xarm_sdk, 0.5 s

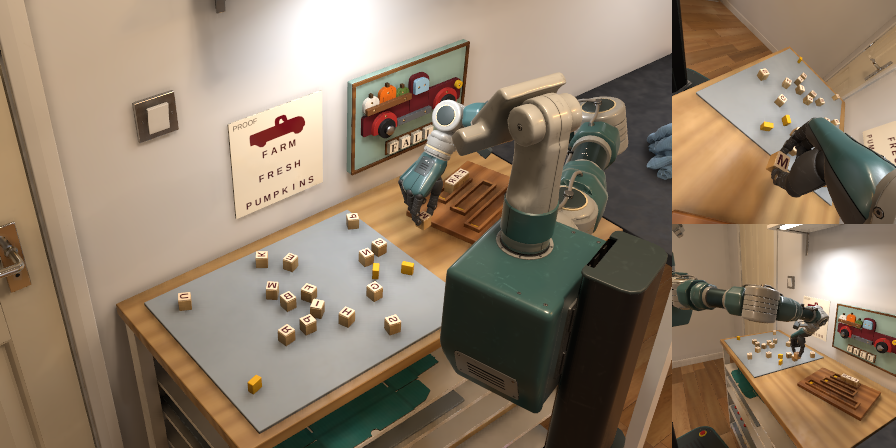R 447 -396 97, -1 -5 -100, 14 99 -5, 11, tips 15 29 124, 16 65 125, 6 45 63, -10 43 56, -22 42 51. Base. Camera -325 937 1220, 48 -64 -60, -80 -61 0
arm.set_servo_cartesian([447.4, -396.4, 97.3, -177.1, -0.1, 171.9])
arm.set_gripper_position(94)
arm.move_thumb(15.3, 28.9, 123.9)
arm.move_index(15.6, 64.6, 125.2)
arm.move_middle(6.5, 44.6, 63.0)
arm.move_ring(-9.9, 43.1, 55.5)
arm.move_little(-21.7, 41.6, 50.5)
base.move(0.0, 0.0, 0.0)

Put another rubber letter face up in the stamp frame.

arm.set_servo_cartesian([478.6, -500.4, 96.8, -176.0, 0.3, 127.3])
arm.set_gripper_position(0)
arm.move_thumb(16.2, 41.6, 120.8)
arm.move_index(17.3, 52.2, 121.7)
arm.move_middle(6.5, 44.7, 63.0)
arm.move_ring(-10.0, 43.3, 55.3)
arm.move_little(-21.0, 40.8, 51.1)
